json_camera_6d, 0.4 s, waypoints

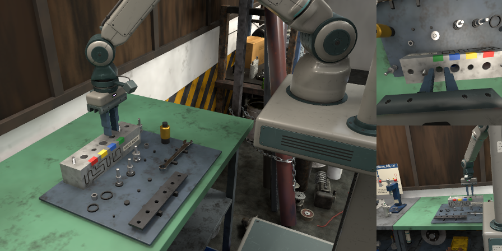R -216 9 945, 1 88 47, -45 42 -79, 22. Base. Camera 556, 0 -88 -47
{"arm": {"position": [-0.216, 0.009, 0.945], "rotation": [0.894, 0.207, -0.398, -0.449, 0.425, -0.786], "gripper": 0.022}, "base": [0.000, 0.000, 0.000]}

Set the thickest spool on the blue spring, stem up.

{"arm": {"position": [-0.156, 0.014, 0.916], "rotation": [0.893, 0.208, -0.398, -0.449, 0.430, -0.783], "gripper": 0.022}, "base": [0.000, 0.000, 0.001]}
